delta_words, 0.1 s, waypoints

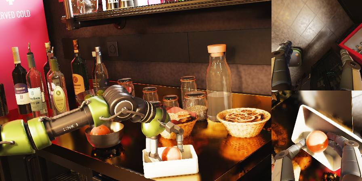R 60 404 928, 32 94 11, -78 33 -54, 53, tips 0 -35 145, 12 34 147, -12 35 147. L -1338 306 1275, -6 100 8, 17 -7 98, 126, tips 0 75 145, 12 -74 147, -12 -74 147. Camera 440, -2 21 98, 99 11 0

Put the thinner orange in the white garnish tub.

R right 1 up 3 tipaway 0 open 12t500492500i500508500m500507500 L right 0 tipaway 0
